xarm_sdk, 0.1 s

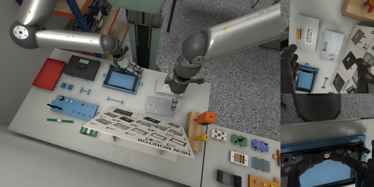R 251 -27 23, -1 15 -99, 1 99 15, 11, tips 0 -16 129, 23 96 135, 0 13 131, -23 96 135. L 383 261 186, -1 1 -100, 98 19 -1, 126, tips 0 76 145, 23 -74 147, 0 -74 147, -23 -74 147. Base. Camera 642 184 789, -33 -11 -94, -26 97 -2
right.set_servo_cartesian([250.5, -26.9, 23.5, 171.1, -0.5, 179.7])
right.set_gripper_position(74)
right.move_thumb(0.0, -15.6, 129.2)
right.move_index(23.0, 95.6, 134.7)
right.move_middle(0.0, 13.0, 131.2)
right.move_ring(-23.0, 95.6, 134.7)
left.set_servo_cartesian([383.3, 260.5, 186.2, -179.5, -0.5, 100.8])
left.set_gripper_position(850)
left.move_thumb(0.0, 75.7, 144.9)
left.move_index(23.0, -74.1, 146.5)
left.move_middle(0.0, -74.1, 146.5)
left.move_ring(-23.0, -74.1, 146.5)
base.move(0.0, 0.0, 0.0)

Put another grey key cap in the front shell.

right.set_servo_cartesian([250.5, -26.2, 27.4, 171.1, -0.4, 179.7])
right.set_gripper_position(81)
right.move_thumb(0.0, -15.8, 129.2)
right.move_index(23.0, 102.0, 129.8)
right.move_middle(0.0, 13.7, 131.2)
right.move_ring(-23.0, 101.9, 129.8)
left.set_servo_cartesian([383.4, 260.5, 186.2, -179.5, -0.5, 100.8])
